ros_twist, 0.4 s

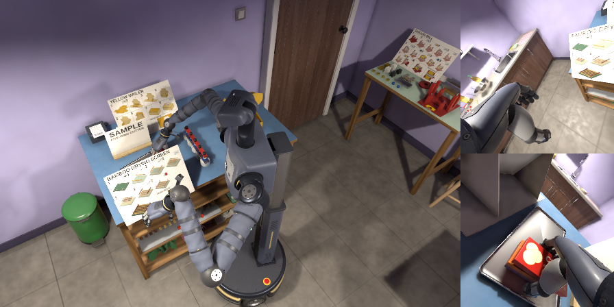R 442 -508 846, 0 0 -100, 85 53 0, 69, tips 15 5 124, 21 89 125, 4 89 125, -12 90 122, -28 91 108. L 454 176 1201, 1 0 -100, -97 26 0, 69, tips 15 -5 124, 21 -89 125, 4 -89 125, -13 -90 122, -27 -89 109. Base. Camera 333 948 2397, -15 -66 -74, -97 22 0

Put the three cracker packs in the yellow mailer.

right_twist: {linear: {x: -0.001, y: 0.001, z: -0.007}, angular: {x: 0.00, y: 0.00, z: 0.00}}
right_gripper: {position: 0.070}
right_thumb: {thumb_x: 0.000, thumb_y: 0.000, thumb_z: 0.000}
right_index: {index_x: 0.000, index_y: 0.000, index_z: 0.000}
right_middle: {middle_x: 0.000, middle_y: 0.000, middle_z: 0.000}
right_ring: {ring_x: 0.000, ring_y: 0.000, ring_z: 0.000}
right_little: {little_x: 0.000, little_y: 0.000, little_z: 0.000}
left_twist: {linear: {x: 0.000, y: 0.000, z: 0.000}, angular: {x: 0.00, y: 0.00, z: 0.00}}
left_gripper: {position: 0.069}
left_thumb: {thumb_x: 0.000, thumb_y: 0.000, thumb_z: 0.000}
left_index: {index_x: 0.000, index_y: 0.000, index_z: 0.000}
left_middle: {middle_x: 0.000, middle_y: 0.000, middle_z: 0.000}
left_ring: {ring_x: 0.000, ring_y: 0.000, ring_z: 0.000}
left_little: {little_x: 0.000, little_y: 0.000, little_z: 0.000}
cmd_vel: {linear: {x: 0.000, y: 0.000}, angular: {z: 0.000}}
